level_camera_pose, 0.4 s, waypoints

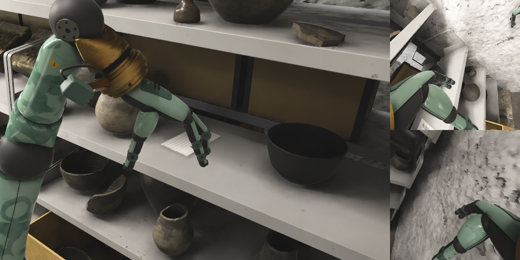R 214 414 55, 0 100 0, 98 0 21, 81, tips 13 -10 103, 18 89 104, 3 90 105. L -27 235 383, 0 100 0, -98 0 -21, 81, tips 13 10 103, 18 -89 104, 3 -89 105. Camera 1661, 2 44 90, 100 -5 0
R553603264500600500598500521081t500500500i500500500m500500500 L493559346500600500402500479081t500500500i500500500m500500500

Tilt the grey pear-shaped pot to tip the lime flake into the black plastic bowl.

R553603263 L494558350509599494403507476081
